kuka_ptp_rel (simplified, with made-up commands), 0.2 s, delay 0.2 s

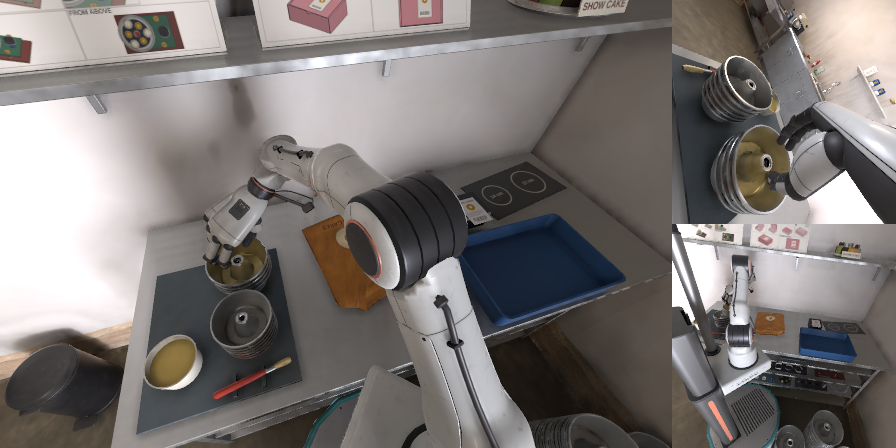R joints -56 38 79 -104 -88 64, 267 618 1035, -5 36 -93, -98 14 11, 53, tips 22 29 176, 34 104 178, 9 103 178, -14 58 93, -31 55 84. Torso joints 583. Base. Head 26 50. Camera 10 193 1645, 58 28 -77, 44 -90 0

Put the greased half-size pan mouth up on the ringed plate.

PTP_REL {A1 -0.20, A2 1.16, A3 -0.05, A4 -0.12, A5 1.09, A6 -1.19}
GRIP(53.5)
